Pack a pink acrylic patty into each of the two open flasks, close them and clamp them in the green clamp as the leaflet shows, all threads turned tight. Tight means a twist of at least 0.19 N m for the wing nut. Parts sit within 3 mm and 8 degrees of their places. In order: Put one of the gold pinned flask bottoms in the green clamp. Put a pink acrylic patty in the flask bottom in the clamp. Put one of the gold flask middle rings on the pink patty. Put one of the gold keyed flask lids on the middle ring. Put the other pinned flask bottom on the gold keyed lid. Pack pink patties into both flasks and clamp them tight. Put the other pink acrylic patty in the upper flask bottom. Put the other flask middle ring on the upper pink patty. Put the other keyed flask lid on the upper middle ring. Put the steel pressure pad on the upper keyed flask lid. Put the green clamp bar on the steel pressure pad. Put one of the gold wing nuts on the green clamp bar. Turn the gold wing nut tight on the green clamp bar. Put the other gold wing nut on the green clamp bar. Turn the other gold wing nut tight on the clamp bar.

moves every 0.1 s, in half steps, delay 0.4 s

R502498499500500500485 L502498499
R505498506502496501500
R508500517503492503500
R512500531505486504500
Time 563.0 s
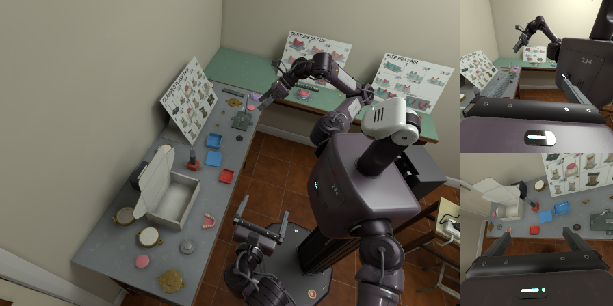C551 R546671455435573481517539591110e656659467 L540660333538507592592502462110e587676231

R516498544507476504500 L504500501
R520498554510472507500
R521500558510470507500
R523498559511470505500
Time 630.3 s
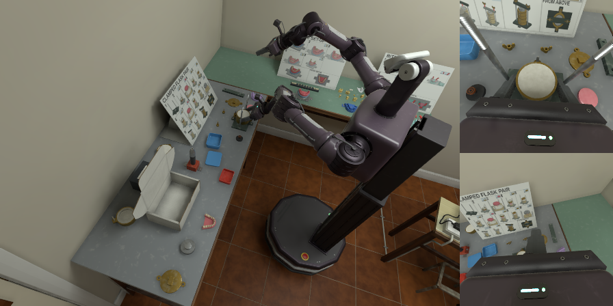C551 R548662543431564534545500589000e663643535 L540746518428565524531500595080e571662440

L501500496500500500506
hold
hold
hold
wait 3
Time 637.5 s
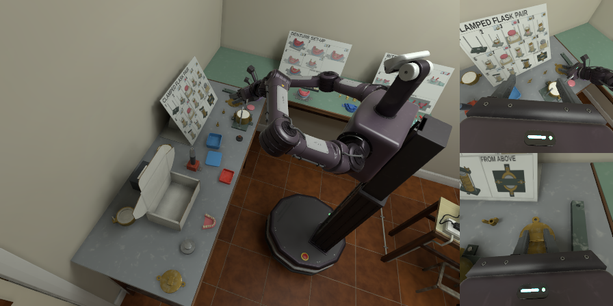C551 R526754559424564511514500599030e647685526 L525682488454564561579499561086e548630371

R491426495501502502500
R482406491
R475396486500504500500
R471396485500506500500
R470400481500506500500
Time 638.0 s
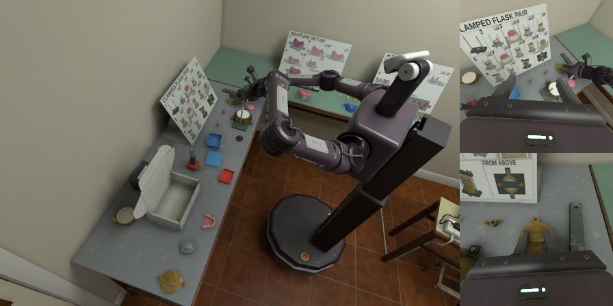C551 R526749559425565511515500599030e649681529 L525683488454564561579499561086e548630371

R474404474500506500500
R490422455499506502500
R505446433499506502500
R522474417500506500500
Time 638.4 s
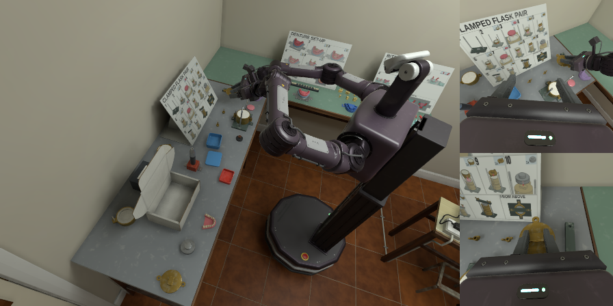C551 R521729557425564514518500598030e646673529 L526682488454564561579500561086e549630371

R535496408500506500500e521502514
R546520411500506500500
R556538420500506500500
R563554433500506500500
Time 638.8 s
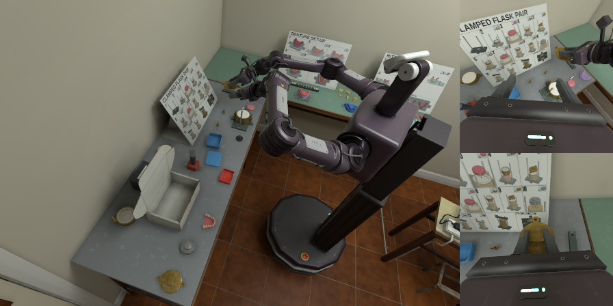C551 R518712545425564518523500597030e647666530 L525682488454564561579499561086e548630371

R563562447500506500500
R555564460498504499500
R542560470498502499500
R523548484500502500500
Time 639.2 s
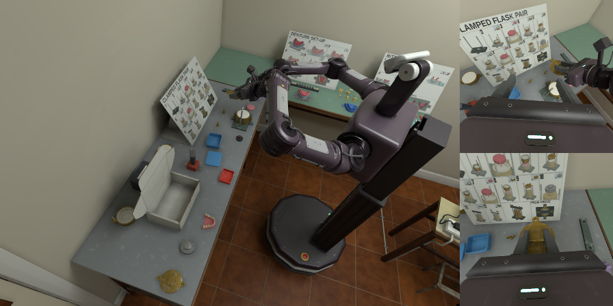C551 R528718526426564522528499596030e654671533 L525682488454564561579499561086e549630371

R510534495
R502516499
hold
hold
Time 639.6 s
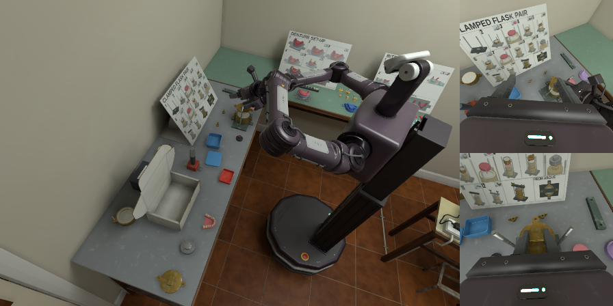C551 R538731519427565523531500595030e658676535 L526682488454564561579499561086e548630371

hold
hold
hold
hold
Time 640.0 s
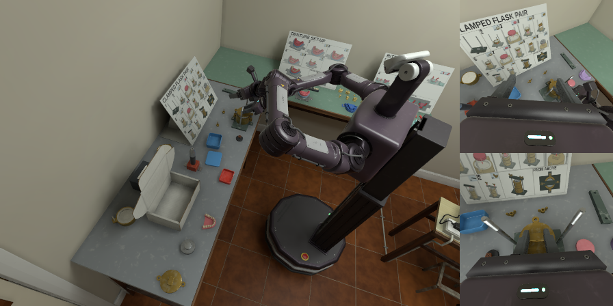C551 R539736518428565524531500595030e659678534 L525682488454564561579499561086e548630371

R500496500
hold
R502496499
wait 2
R502502499
R502506499
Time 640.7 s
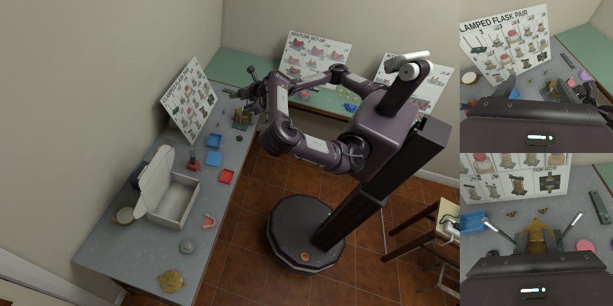C551 R538735518428565524531500595030e658678534 L525682488454564561579499561086e548630371

R502508499
R502508499499500502500
R502508499
R504506499
R504502499
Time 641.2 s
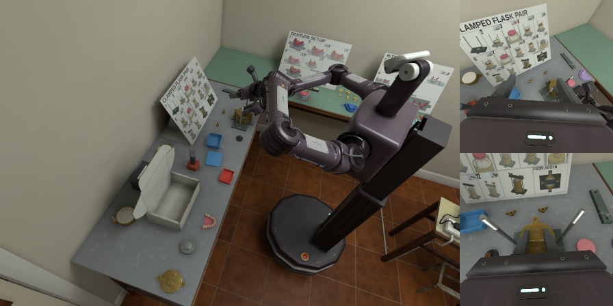C551 R538737518428565524531500595030e658678534 L525682488454564561579499561086e548630371

hold
hold
hold
hold
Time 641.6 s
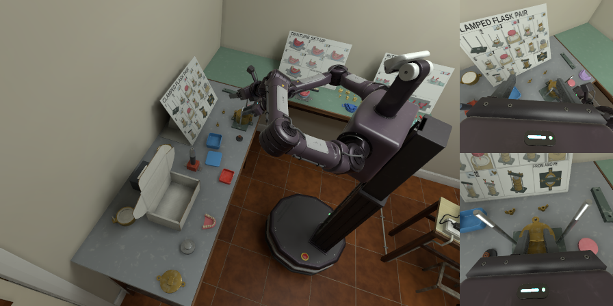C551 R539739518427564524531500595030e659679534 L525682488454564561579499561086e548630371

R502500499
hold
hold
R502500499500500500510
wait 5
R502500501
hold
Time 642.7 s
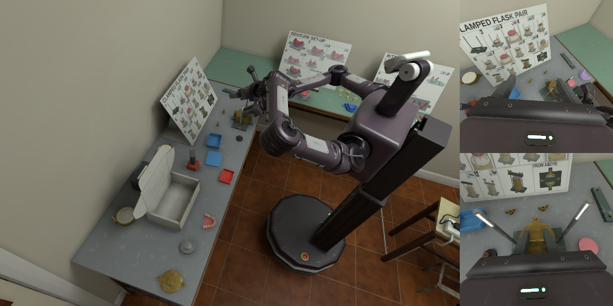C551 R539739518427564524531500595031e659679534 L526682488454564561579499561086e548630372

hold
R516488496 L504498501500504500509
R531476494 L504498501498510499500
R544458498500502500500 L506498500496518499500
R558448508500506500500 L508498500494526498500
R563446535500510500500 L508500500492530498500
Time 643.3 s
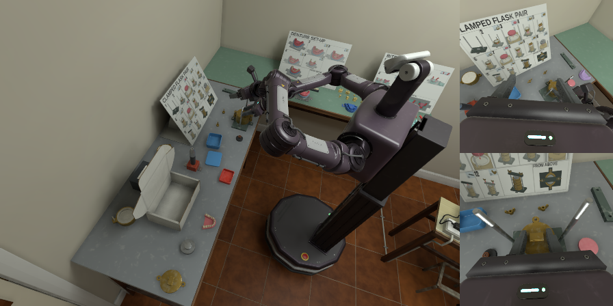C551 R539739518427564524531500595040e659679534 L526682488454564561580499560086e548630372

R563450558500514500500e555472520 L508500500492532498500
R556458564500514500500 L508500500493532496500
R549462556500512500500 L506500500493530496500
R536472540500510500500 L506500500495526496500
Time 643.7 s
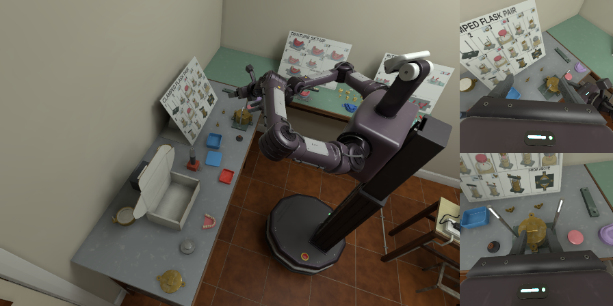C551 R551728520428564527535500594040e670675538 L527683488467568566590501544095e548632368

R524480526 L507500498494522498500
R511490512500502500500 L505500497496518499500
L504498499498512499500
hold
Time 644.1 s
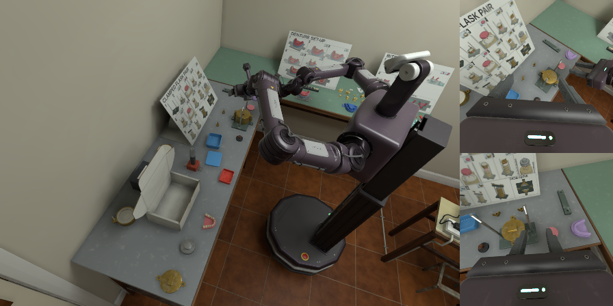C551 R562721532431564533543500590040e680671541 L528683489484572568597500523095e548634366

hold
R502498499
hold
hold
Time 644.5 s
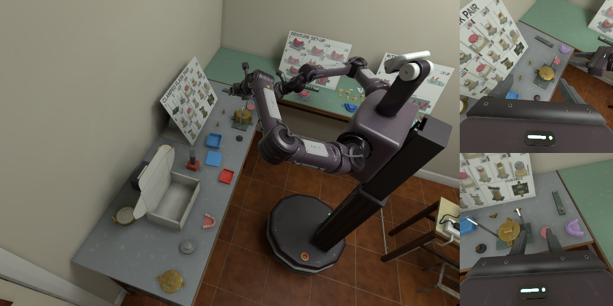C551 R563720534431564534544500590040e682670541 L528683488491573567599500514095e548634367

R502490499e496490499 L502490499e500488506
R502474499e496476499 L502476499e500472506
R502460499e494464498 L502460499e500462506
R502450499e494460500 L503450497e500460506
R502454499e494462500 L503454497e498462506
R501458498e494462498 L501458498e498462508
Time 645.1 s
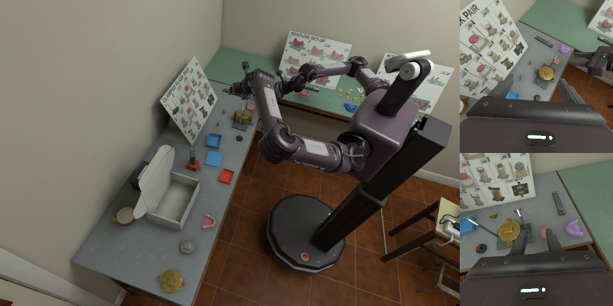C551 R563717534431564534544500590040e682668541 L528680489491573567599500514095e548631367

R501460498e494462498 L500460500e498460508
R502458499e496462499 L502458501e498458506
R502460499e496460499 L502460499e498460506
R502460501e496460499 L503460497e498462506
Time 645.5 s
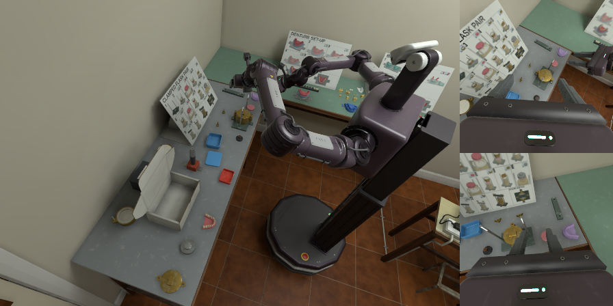C551 R563707534431564534544500590040e682659541 L528670488490574567599500514095e548622367

R502468499e496466499 L503468497e496464505
R502482499e496478499 L502482499e496476505
hold
hold
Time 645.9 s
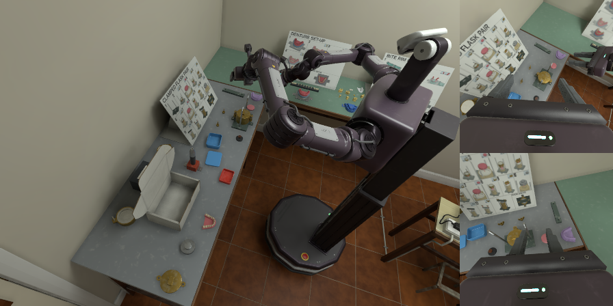C551 R563699534431564534544500590040e682652541 L528663488491574567599500514095e548615367

hold
hold
hold
R502498499 B500502500
